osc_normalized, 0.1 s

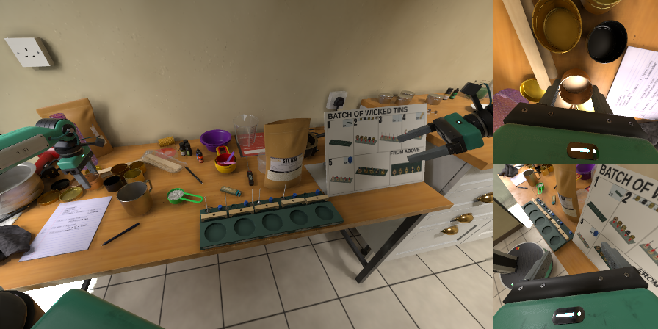R 697 -263 233, 3 77 -64, 100 -4 0, 100. L 460 758 32, 0 -1 -100, -87 -49 0, 60. Base. Head 18 38. Camera 136 28 522, 75 24 -62, 31 -95 0

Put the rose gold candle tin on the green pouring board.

[0.000, 0.000, 0.000, 0.000, 0.000, 0.000, -0.82, 0.000, 0.001, 0.002, -0.003, 0.004, 0.000, -0.03, 0.000, 0.000, 0.000, 0.000, 0.000]
